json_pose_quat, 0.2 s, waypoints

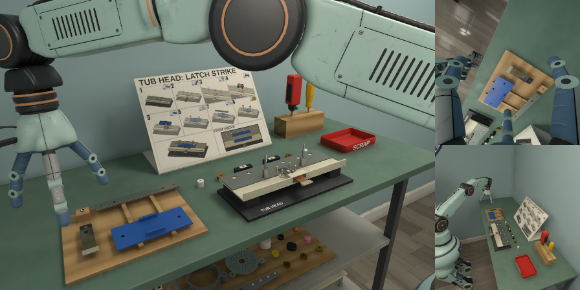R 438 504 154, -11 1 -99, 99 0 -11, 142, tips 0 -82 146, 71 41 147, -71 41 147. Base. Camera -75 471 422, 82 -43 -39, -48 -88 -4
{"arm": {"position": [0.438, 0.504, 0.154], "rotation": [0.043, -0.707, -0.705, 0.039], "gripper": 0.142, "thumb": [0.000, -0.082, 0.146], "index": [0.071, 0.041, 0.147], "middle": [-0.071, 0.041, 0.147]}, "base": [0.000, 0.000, 0.000]}

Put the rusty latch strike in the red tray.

{"arm": {"position": [0.436, 0.490, 0.154], "gripper": 0.133, "thumb": [0.000, -0.072, 0.146], "index": [0.063, 0.036, 0.147], "middle": [-0.063, 0.036, 0.147]}}
